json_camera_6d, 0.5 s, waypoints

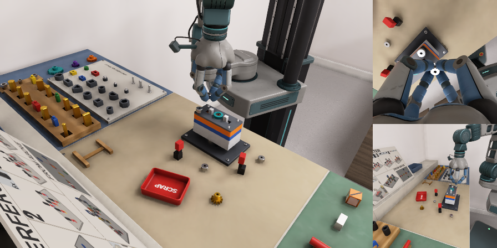R 62 -85 788, -3 80 60, 65 -44 62, 13, tips 0 -16 157, 16 0 157, 0 17 158, -16 0 157. Base. Camera 537, 3 -80 -60
{"arm": {"position": [0.062, -0.085, 0.788], "rotation": [-0.762, -0.408, 0.503, 0.647, -0.438, 0.624], "gripper": 0.013, "thumb": [0.000, -0.016, 0.157], "index": [0.016, 0.000, 0.157], "middle": [0.000, 0.017, 0.158], "ring": [-0.016, 0.000, 0.157]}, "base": [0.000, 0.000, 0.000]}

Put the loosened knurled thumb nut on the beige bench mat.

{"arm": {"position": [0.020, -0.161, 0.780], "rotation": [-0.084, -0.602, 0.794, 0.996, -0.026, 0.086], "gripper": 0.000, "thumb": [0.000, -0.010, 0.155], "index": [0.008, 0.000, 0.153], "middle": [0.000, 0.007, 0.153], "ring": [-0.009, 0.000, 0.154]}, "base": [0.000, 0.000, 0.000]}
